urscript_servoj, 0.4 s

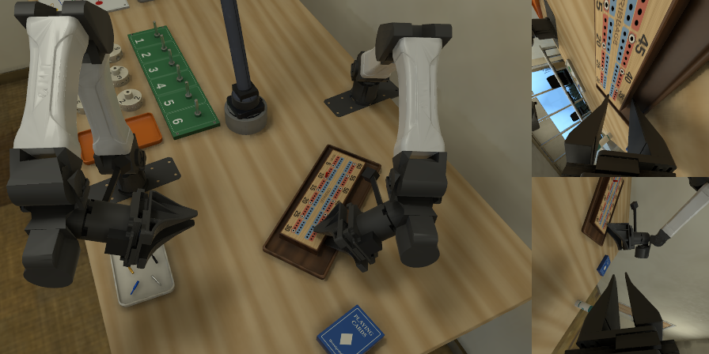R joints -25 -4 119 65 21 -19, 313 -249 173, 40 84 -35, -16 45 88, 16. L joints 30 43 77 52 42 -12, 370 -16 28, -29 -69 -66, 59 41 -69, 36. Camera 710 -328 762, -55 30 -78, 47 88 1
servoj([-0.4423, -0.0772, 2.0744, 1.1367, 0.3598, -0.3394]) # right
rq_move(200) # right
servoj([0.5184, 0.7527, 1.3424, 0.9126, 0.7299, -0.2177]) # left
rq_move(133) # left

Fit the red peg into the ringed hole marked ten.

servoj([0.5169, 0.7323, 1.3082, 0.9495, 0.8241, -0.2460]) # left
rq_move(132) # left
